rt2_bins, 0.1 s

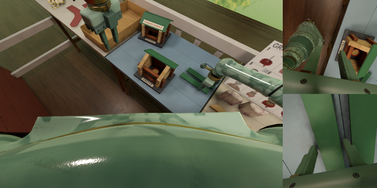R 391 -424 861, -1 0 -100, 73 -68 -1, 54. L 428 106 1189, 0 0 -100, 76 -65 0, 36. Base. Camera 91 -2 1465, 39 -1 -92, -3 -100 0

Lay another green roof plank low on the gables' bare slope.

0 128 128 128 128 128 128 217 128 128 128 128 128 128 172 128 128 128
